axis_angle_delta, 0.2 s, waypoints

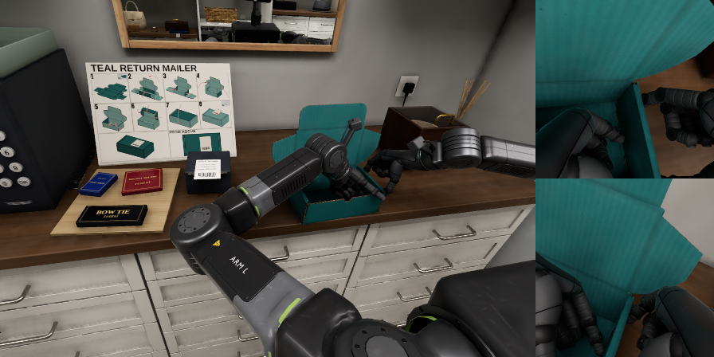R 510 -84 56, 7 34 -94, 99 6 10, 51, tips 13 1 124, 14 91 125, 7 44 74, -10 40 66, -21 39 60. L 481 -55 45, -36 -77 -53, -84 2 54, 61, tips 15 7 124, 15 -94 127, 6 -43 74, -10 -40 66, -22 -39 60. Base. Camera -15 356 485, 79 -21 -58, -22 -97 6

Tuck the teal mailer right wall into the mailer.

right position: -0.1 0.5 0.0; rotation: 0.24 0.28 0.93 0.7; thumb: 0.8 0.1 0.1; index: 0.4 0.1 0.0; middle: 0.0 0.0 0.0; little: 0.0 0.0 0.0
left position: -0.2 -0.4 -0.2; rotation: -0.24 0.27 -0.93 1.4; gripper: 6.2; thumb: 0.0 0.0 0.0; index: 0.5 -0.6 -0.1; middle: 0.0 0.0 0.0; ring: -0.1 0.0 0.0; little: 0.0 0.0 0.0
base: 0.0 0.0 0.0
